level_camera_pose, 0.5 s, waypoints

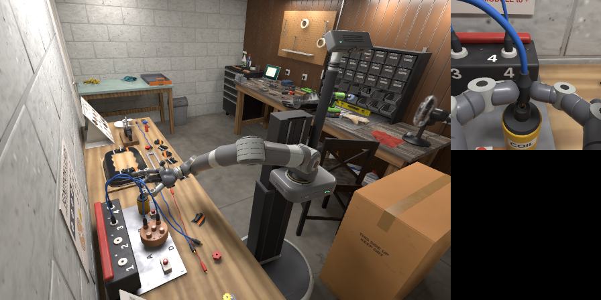R -360 721 863, -88 25 -41, -42 1 91, 9, tips 0 -19 157, 30 94 176, 0 13 161, -30 94 176. Base. Camera 867, 3 49 87, 100 -5 0
R410680466412525459458501591009t500500500i500500500m500500500r500500500 B500500500

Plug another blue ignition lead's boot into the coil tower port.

R410685465412525459458501591000t500509495m500485492r500499500
